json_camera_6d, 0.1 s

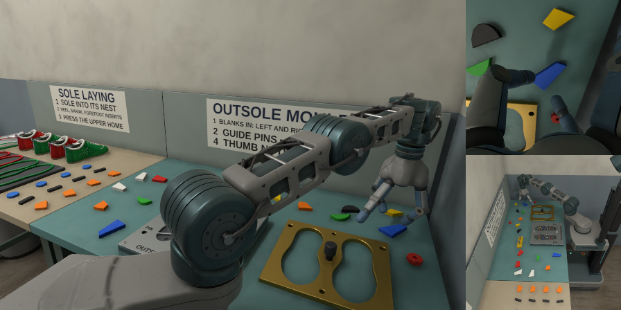R 421 152 733, -2 94 34, 41 31 -85, 42, tips 0 -30 157, 124 0 138, 0 31 157, -124 0 138. Base. Camera 450, 0 -94 -34
{"arm": {"position": [0.421, 0.152, 0.733], "rotation": [0.910, -0.126, 0.396, 0.415, 0.315, -0.854], "gripper": 0.042, "thumb": [0.000, -0.030, 0.157], "index": [0.124, 0.000, 0.138], "middle": [0.000, 0.031, 0.157], "ring": [-0.124, 0.000, 0.138]}, "base": [0.000, 0.000, 0.000]}

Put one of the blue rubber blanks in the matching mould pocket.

{"arm": {"position": [0.431, 0.174, 0.740], "rotation": [0.918, -0.133, 0.375, 0.398, 0.312, -0.863], "gripper": 0.042, "thumb": [0.000, -0.030, 0.158], "index": [0.124, 0.000, 0.137], "middle": [0.000, 0.031, 0.157], "ring": [-0.124, 0.000, 0.138]}, "base": [0.000, 0.000, 0.000]}
